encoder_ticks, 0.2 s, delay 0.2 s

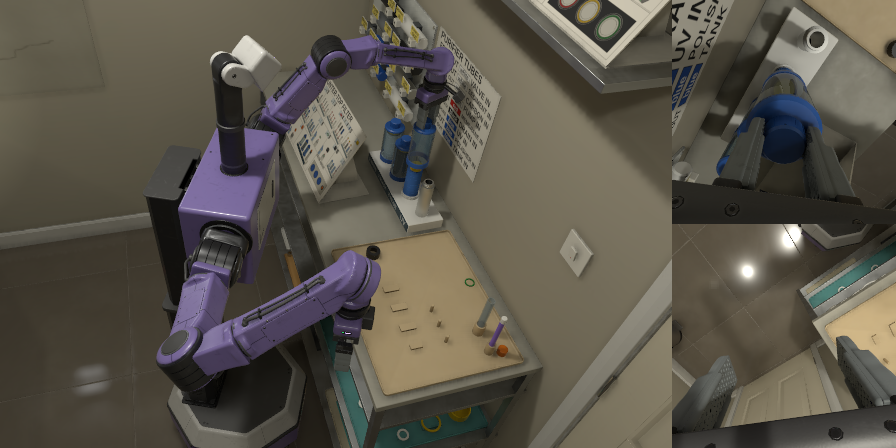R joints 169 78 43 108 -1 -156 95, 380 -409 400, 0 0 -100, 0 100 0, 94. L joints 149 11 -24 72 31 -90 135, 533 464 348, 1 0 -100, -69 -72 0, 37. Torso joints 825. Base. Camera 376 -1026 1366, -4 70 -72, 99 13 7
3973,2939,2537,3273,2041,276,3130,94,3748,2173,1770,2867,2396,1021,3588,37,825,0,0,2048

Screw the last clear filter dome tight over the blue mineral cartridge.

3973,2939,2537,3273,2041,276,3131,94,3717,2177,1769,2920,2370,1126,3537,27,825,0,0,2048
